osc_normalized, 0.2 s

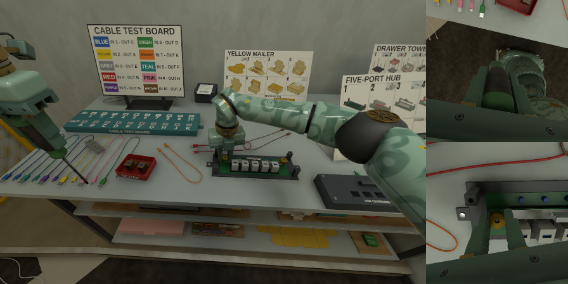R 563 -19 38, 1 -1 -100, 20 -98 1, 21. L 383 322 264, 0 0 -100, -2 -100 0, 29. Base. Camera 176 5 465, 74 3 -68, 5 -100 0

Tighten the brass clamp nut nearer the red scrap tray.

[0.001, 0.004, 0.000, 0.014, -0.001, -0.674, 0.99, 0.000, 0.000, 0.000, 0.000, 0.000, 0.000, 0.66, 0.000, 0.000, 0.000]
